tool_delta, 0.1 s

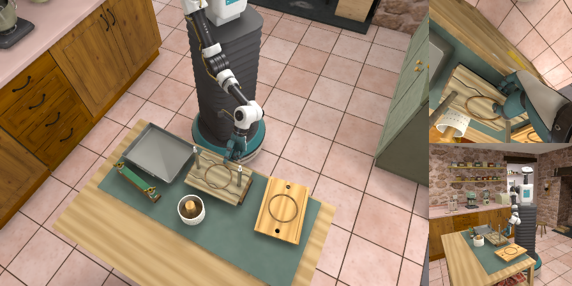R -6 1113 590, -43 31 -85, 14 95 28, 28, tips 15 25 124, 23 68 125, 6 68 125, -10 41 66, -22 39 60. Base. Camera 1167, -4 85 53, 100 5 0

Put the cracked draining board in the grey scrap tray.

R500498505500500500501t500500500i500500500m500500500r500500500l501500499 B500500500
